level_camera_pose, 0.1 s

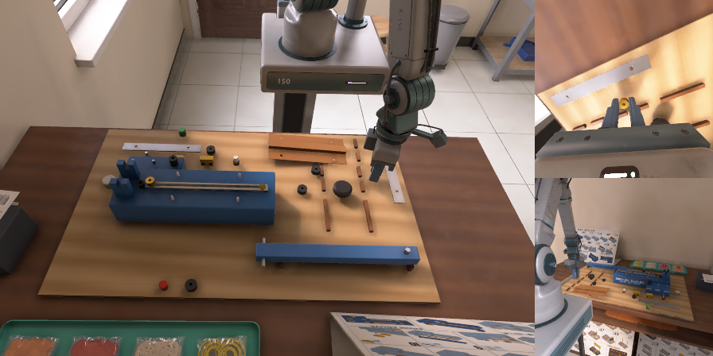R 265 611 520, 0 100 0, -32 0 -95, 17. Base. Camera 646, 2 77 63, 100 -3 0
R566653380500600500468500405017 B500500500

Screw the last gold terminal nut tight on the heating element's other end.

R561648378500600500478500402008
